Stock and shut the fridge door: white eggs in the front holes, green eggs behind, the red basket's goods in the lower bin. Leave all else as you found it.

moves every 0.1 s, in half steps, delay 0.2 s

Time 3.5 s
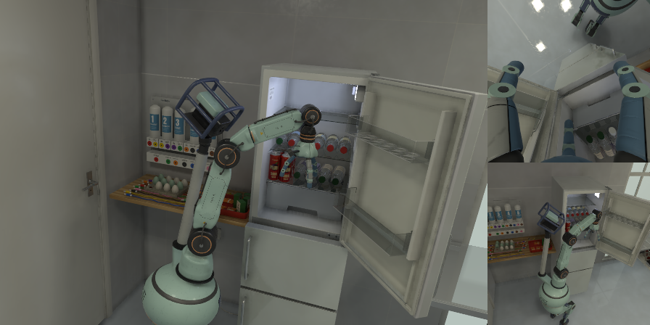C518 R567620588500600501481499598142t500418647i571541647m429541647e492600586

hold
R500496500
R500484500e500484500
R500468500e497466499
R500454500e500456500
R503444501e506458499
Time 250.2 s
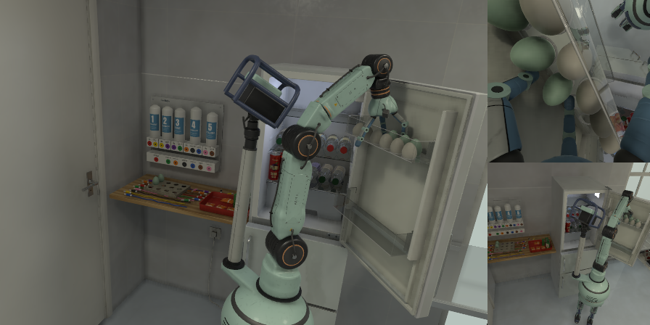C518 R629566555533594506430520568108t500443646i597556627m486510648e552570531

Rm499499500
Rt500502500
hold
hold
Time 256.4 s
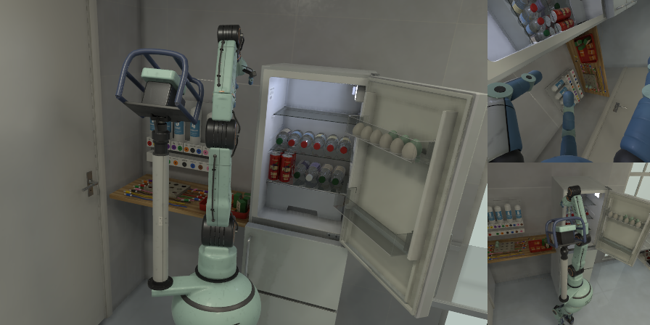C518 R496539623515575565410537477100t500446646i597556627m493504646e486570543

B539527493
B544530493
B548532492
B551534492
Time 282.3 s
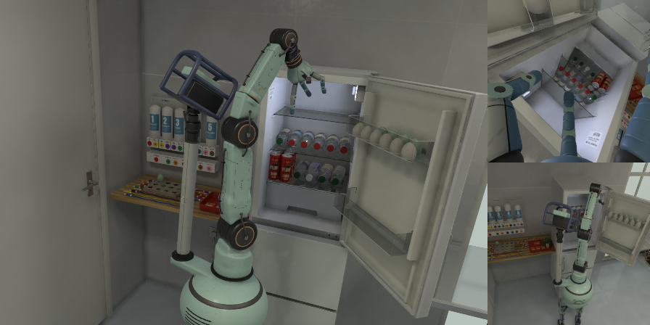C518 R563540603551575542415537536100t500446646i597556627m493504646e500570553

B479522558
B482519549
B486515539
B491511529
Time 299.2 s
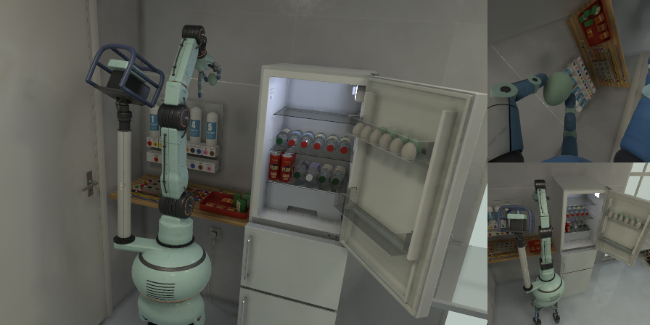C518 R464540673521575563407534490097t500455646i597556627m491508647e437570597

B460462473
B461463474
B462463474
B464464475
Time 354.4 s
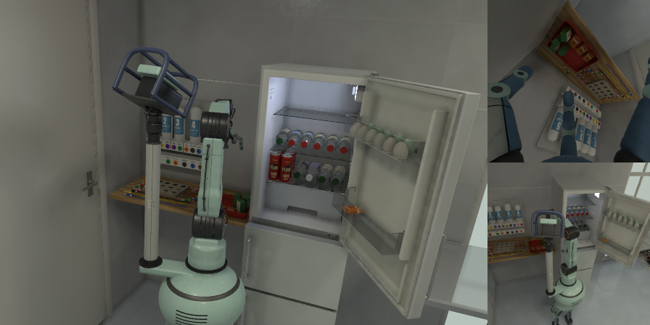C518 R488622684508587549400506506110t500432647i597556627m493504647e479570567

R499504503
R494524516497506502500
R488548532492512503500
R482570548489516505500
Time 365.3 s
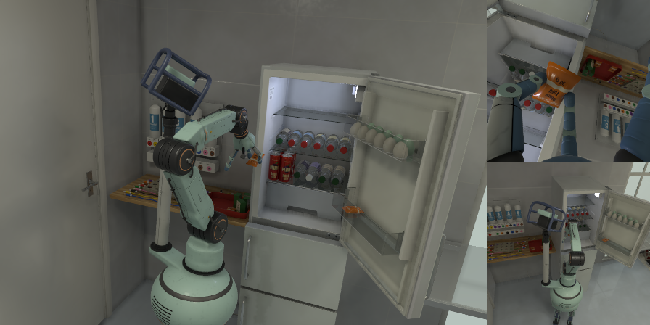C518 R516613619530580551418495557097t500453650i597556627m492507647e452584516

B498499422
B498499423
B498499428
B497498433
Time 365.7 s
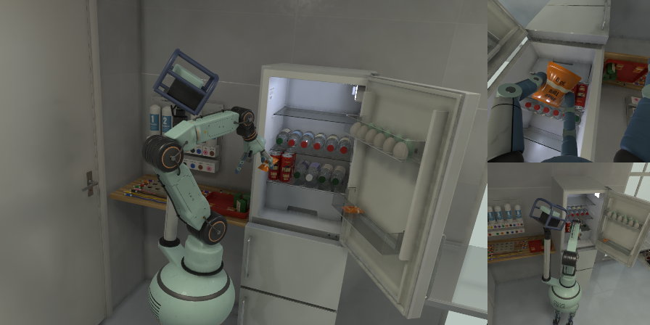C518 R529613607542580542434495575097t500453650i597556627m492507647e442584523

B497498439
B498499444
B499499451
B499499458
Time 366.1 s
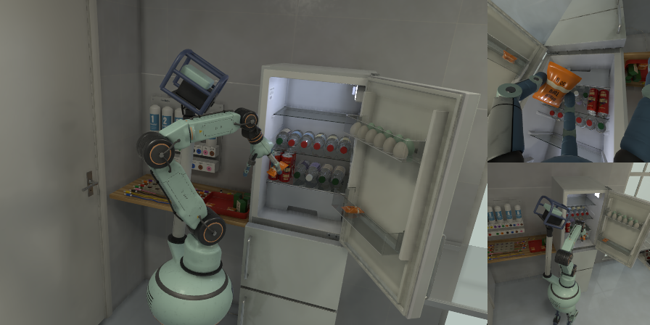C518 R537613594550581533451495587097t500453650i597556627m492507647e434584530

B499499465
B499500473
B499500481
B499500489
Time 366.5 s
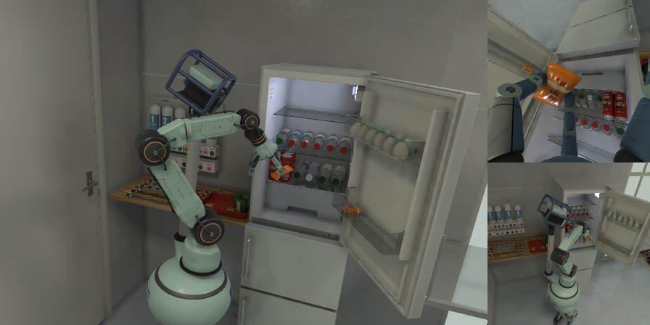C518 R541613586553581526463495593097t500453650i597556627m492507647e431584536

hold
hold
hold
hold
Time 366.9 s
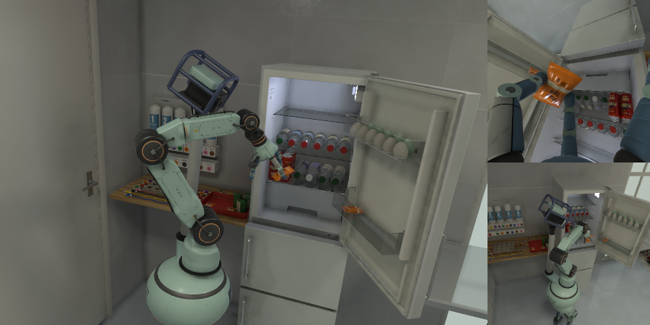C518 R542613583554581523467495594097t500453650i597556627m492507647e430584537

hold
R504500499
R527500499500502500500
R554498502500506500500
R579500501500508500500
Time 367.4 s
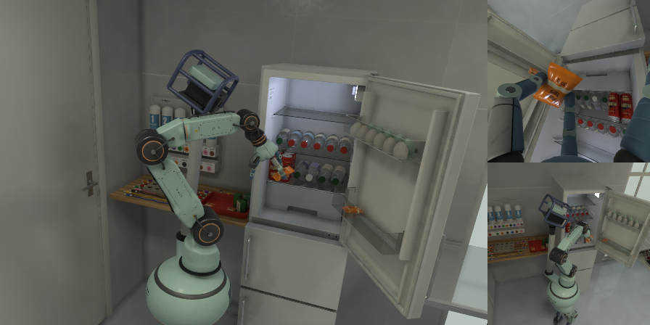C518 R542613583554581524466495594097t500453650i597556627m492507647e430584538

R596498501500508500500
R599498500500508500500
R601498500500510500500
R601498500499510498500
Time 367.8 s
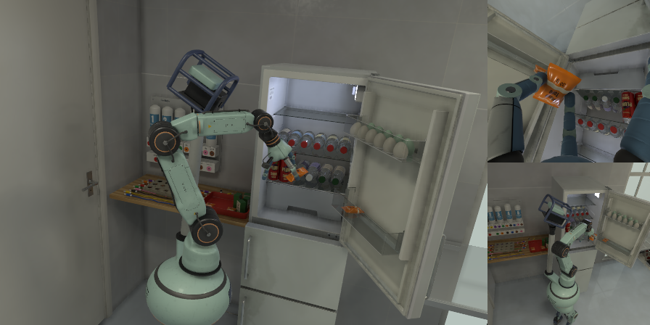C518 R558613583555581521471495596097t500453650i597556627m492507647e441577546

R604498501499510498500
R598498501499510498500
R589498501499508498500
R570500500499506498500
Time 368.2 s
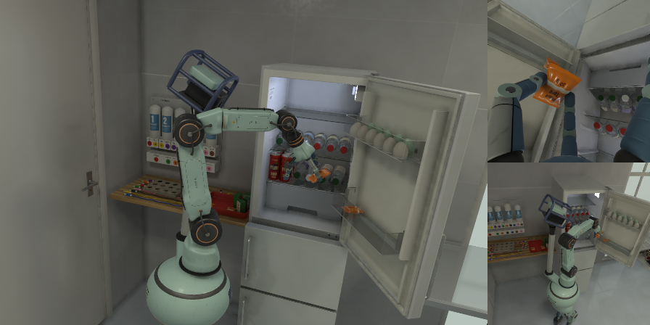C518 R580613583556581517478495597097t500453650i597556627m492507647e461571553

R551500499499506498500
R527498499
hold
hold
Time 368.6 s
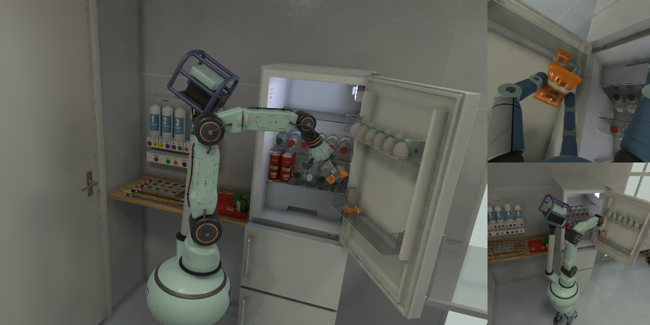C518 R596613583557581513483496598097t500453650i597556627m492507647e476570557

R498500501
hold
hold
hold
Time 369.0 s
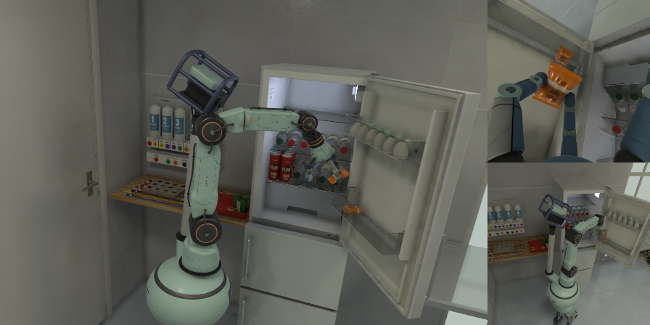C518 R597612583557581513483496599097t500454650i597556627m492507647e476570557

R526504505499502504500
R554508508498506509500
R572512512497506511500
R572514512497506511500
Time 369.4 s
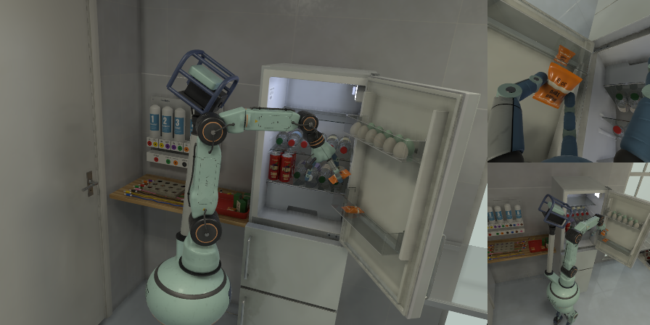C518 R598612584556582513484496599097t500454650i597556627m492507647e479570557

R563524510497506511500
R548534508497506511500
R528552505498504509500
R511564501500500506500
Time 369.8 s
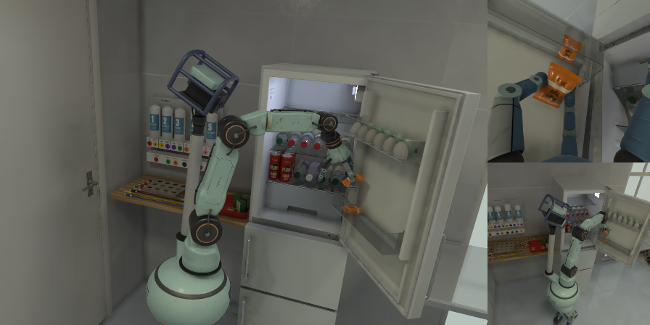C518 R613616586549587508489497599097t500454650i597556627m492507647e498573562

R500568500500500506500
R498566499498500507500
R500556500498500507500
R502544501500500506500
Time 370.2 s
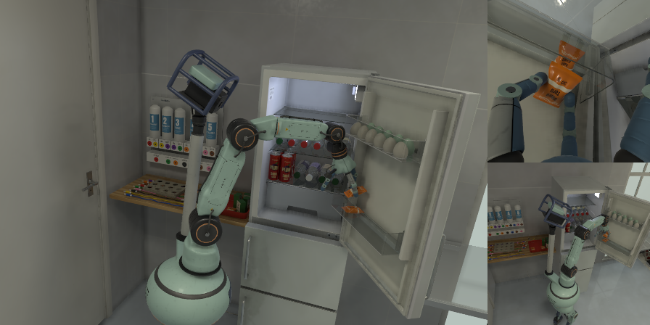C518 R616629587544590507491497600097t500454650i597556627m492507647e505575563

R502530501500500506500
R502522499499500504500
R502518499499500504500
R502516499499500504500
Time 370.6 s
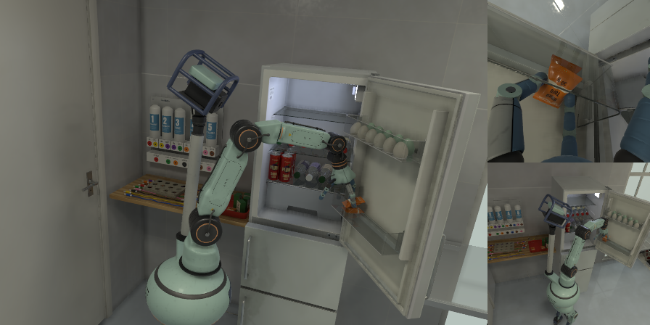C518 R617639587539592506491498600097t500454650i597556627m492507647e508576564

R502510499
hold
hold
hold
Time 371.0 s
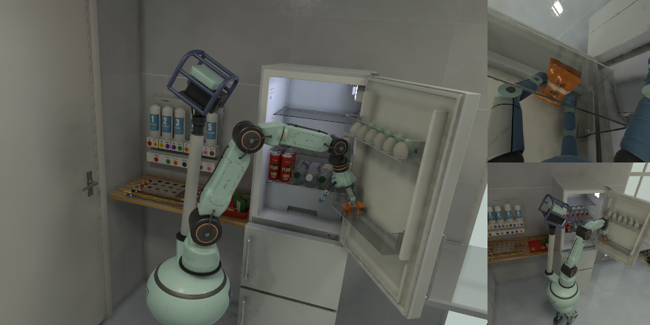C518 R617642587537593505491498600097t500454649i597556627m492507647e510577564

Rt500499498m495501500
Rt500491499
Rt500489499
Rt500488499m498500499
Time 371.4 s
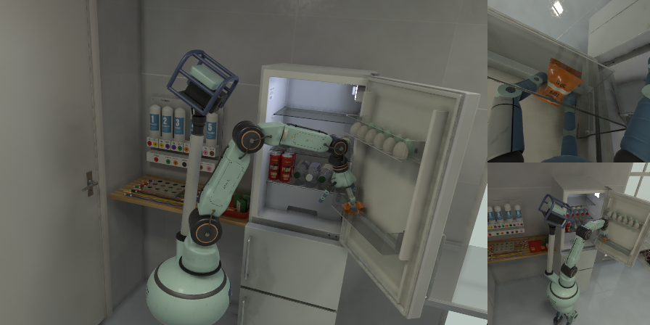C518 R617643587537593505491498600097t500454649i597556627m491507647e510577564

Rt500489498
hold
Rt500496499
Rt500499500
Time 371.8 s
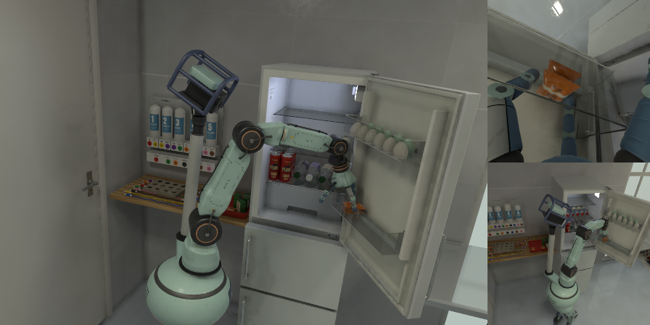C518 R617643587537593505491498600110t500438647i597556627m487508647e510577564

hold
hold
Rt500501500
hold
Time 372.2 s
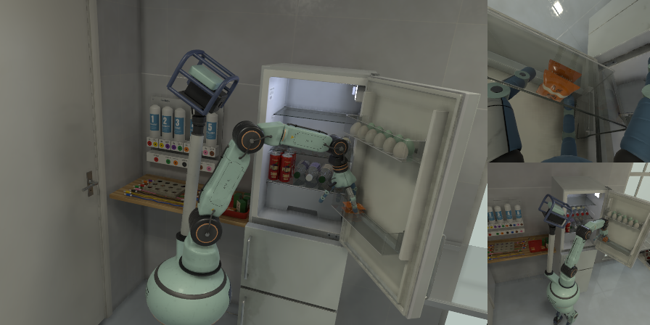C518 R617643587537593505491498600112t500436647i597556627m487508646e510577564

hold
R499486502499500496500
R497470503500500494500
R494450502502500491500
R496434501501500489500
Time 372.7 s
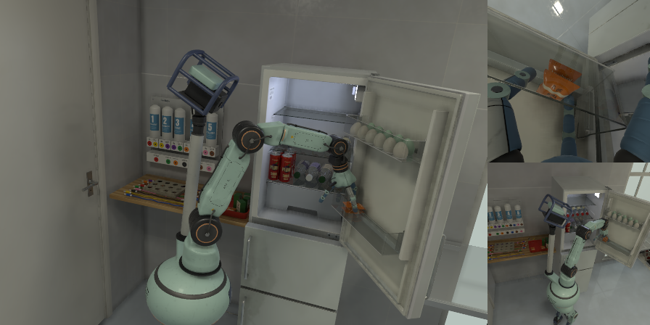C518 R617641587538592505491499600111t500437647i597556627m487508646e508576564

R498426501501500489500
R496428499502500491500
R469448494502500491500
R441468487504500491500
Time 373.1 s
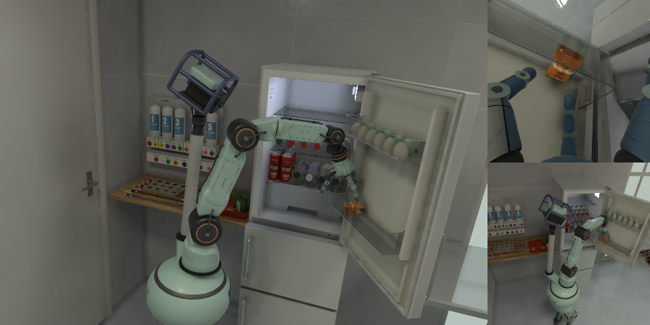C518 R616628587544589506491498600111t500437647i597556627m487508646e504575563

R421484482503498489500
R416496481501498489500
R430502486502500491500
R450502491500500494500
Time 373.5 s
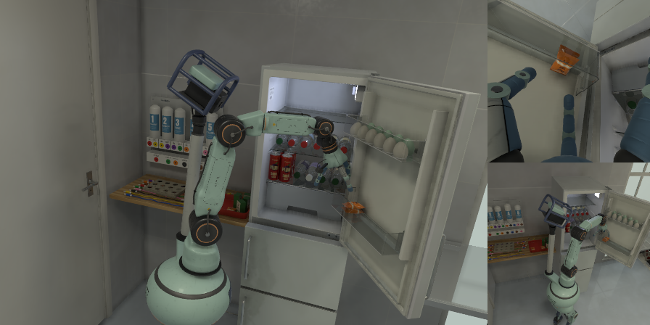C518 R603620584552585508490497599111t500437647i597556627m487508646e484570559

R474502495
R491500498500500500500
hold
hold
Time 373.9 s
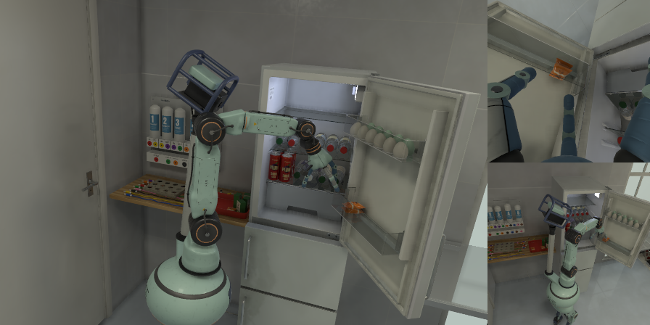C518 R594620582556583508490497599111t500437647i597556627m487508646e475570557

Rt500494500m506496500
hold
hold
hold
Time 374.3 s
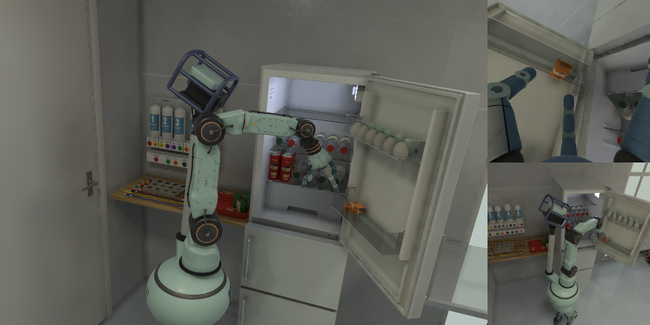C518 R594620582555583509490497599111t500434647i597556627m489506647e475570557

hold
hold
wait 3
R476500494
R449500489
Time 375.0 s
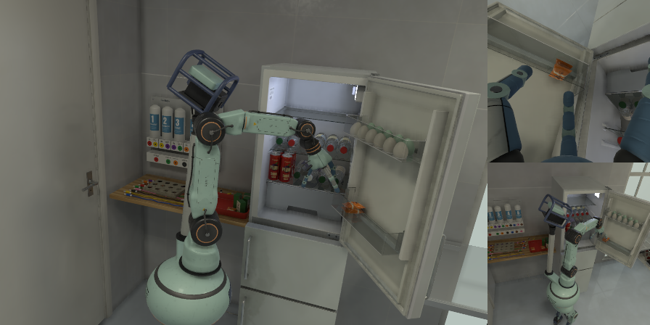C518 R594620582555583509490497599110t500431647i597556627m493504646e475570557

R430496486
R424498485
R434500487
R451500488
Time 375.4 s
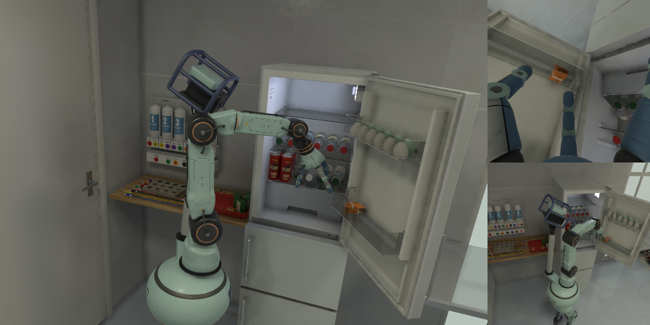C518 R585620580556583509490497599110t500431647i597556627m493504646e466570554

R476500494
R491500498
hold
hold
